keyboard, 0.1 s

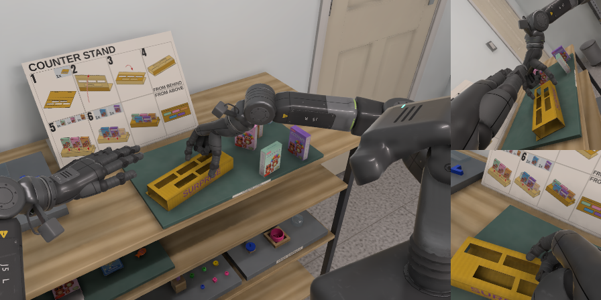R -62 619 759, -30 90 -32, -68 4 73, 51, tips 15 1 124, 15 91 125, 6 44 74, -10 40 66, -21 39 59. L -222 548 565, 30 87 38, -54 49 -68, 30, tips 55 -104 75, 27 -143 97, 4 -153 102, -17 -142 101, -40 -121 88. Base. Camera 697, 0 60 80, 100 0 0

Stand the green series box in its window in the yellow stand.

R> d20 r4 w6 k1 j2 x14 thumb 0 5 0 index 0 -4 0 L> x1
